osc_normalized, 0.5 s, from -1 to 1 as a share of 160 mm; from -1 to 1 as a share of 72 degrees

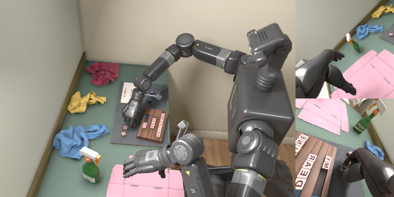R 512 -31 29, 0 0 -100, 25 97 0, 4, tips 15 34 124, 16 61 125, 7 43 71, -10 40 63, -21 40 57. L 377 350 275, 0 0 -100, -100 0 0, 96, tips 15 12 123, 21 -106 124, 4 -106 125, -13 -107 122, -28 -104 102. Base. Camera 337 762 1014, 10 -71 -70, -97 -22 8

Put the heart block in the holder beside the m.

[-0.035, -0.015, 0.250, -0.001, 0.000, -0.097, 1.00, 0.000, 0.000, 0.000, 0.000, -0.006, -0.002, 0.001, 0.002, -0.031, 0.001, 0.002, -0.030, 0.002, 0.002, -0.022, 0.000, 0.000, 0.000, 0.000, 0.000, 0.000, -1.00, 0.000, 0.000, 0.000, 0.000, 0.000, 0.000, 0.000, 0.000, 0.000, 0.000, 0.000, 0.000, 0.000, 0.000, 0.000, 0.000, 0.000, 0.000]
